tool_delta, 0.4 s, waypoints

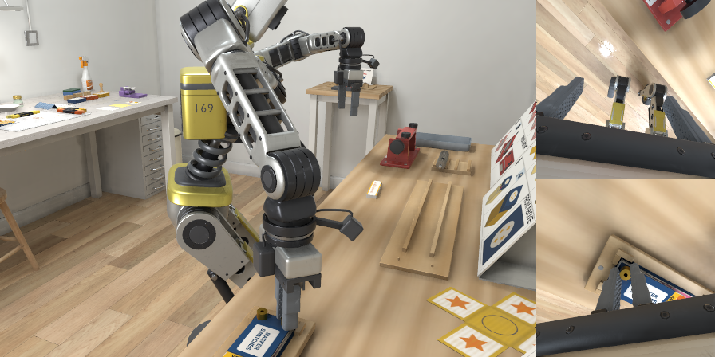R 29 396 558, 0 100 0, 32 0 -95, 15. L 247 268 1439, 0 100 0, 16 0 -99, 110. Base. Camera 435, 0 33 94, 100 -1 0

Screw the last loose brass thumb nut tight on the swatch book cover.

R500500500500500501514 L500500500 B500500500
